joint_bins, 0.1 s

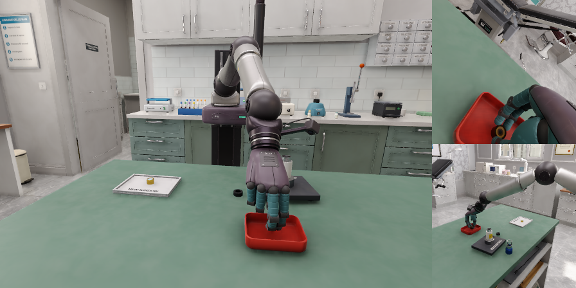R joints -15 73 -9 44 2 27 10, 809 155 876, 0 0 -100, 100 6 0, 15, tips 15 31 125, 23 60 125, 6 61 125, -10 41 59, -22 41 54. Torso joints 718. Camera 1222 89 1131, -96 -11 -25, -11 99 1

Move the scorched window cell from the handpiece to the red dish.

128 129 128 128 128 127 128 1 128 128 128 128 128 128 128 128 128 128 128 128 128 128 128 128
